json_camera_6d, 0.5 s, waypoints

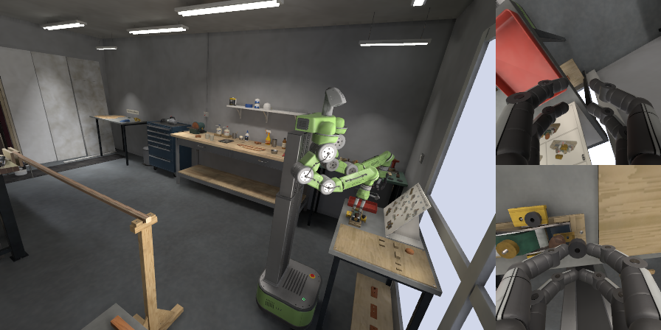R 704 288 1411, -17 93 32, -55 18 -81, 18, tips 18 -18 146, 18 16 146, -18 6 143, -18 -7 143. L 1026 178 1727, -9 94 32, 88 -7 46, 26, tips 18 21 146, 18 -21 147, -18 -21 147, -18 21 147. Base. Camera 766, 8 -94 -32
{"right": {"position": [0.704, 0.288, 1.411], "rotation": [0.816, 0.320, -0.482, -0.551, 0.180, -0.815], "gripper": 0.018, "thumb": [0.018, -0.018, 0.146], "index": [0.018, 0.016, 0.146], "middle": [-0.018, 0.006, 0.143], "ring": [-0.018, -0.007, 0.143]}, "left": {"position": [1.026, 0.178, 1.727], "rotation": [-0.460, -0.319, 0.829, 0.884, -0.073, 0.462], "gripper": 0.026, "thumb": [0.018, 0.021, 0.146], "index": [0.018, -0.021, 0.147], "middle": [-0.018, -0.021, 0.147], "ring": [-0.018, 0.021, 0.147]}, "base": [0.000, 0.000, 0.000]}

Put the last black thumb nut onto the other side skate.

{"right": {"position": [0.688, 0.285, 1.490], "rotation": [0.967, 0.252, -0.043, -0.122, 0.306, -0.944], "gripper": 0.003, "thumb": [0.018, -0.010, 0.143], "index": [0.018, 0.005, 0.142], "middle": [-0.018, 0.005, 0.142], "ring": [-0.018, -0.005, 0.141]}, "left": {"position": [1.026, 0.179, 1.727], "rotation": [-0.460, -0.318, 0.829, 0.884, -0.075, 0.462], "gripper": 0.026, "thumb": [0.018, 0.021, 0.146], "index": [0.018, -0.021, 0.147], "middle": [-0.018, -0.021, 0.147], "ring": [-0.018, 0.021, 0.147]}, "base": [0.000, 0.000, 0.000]}
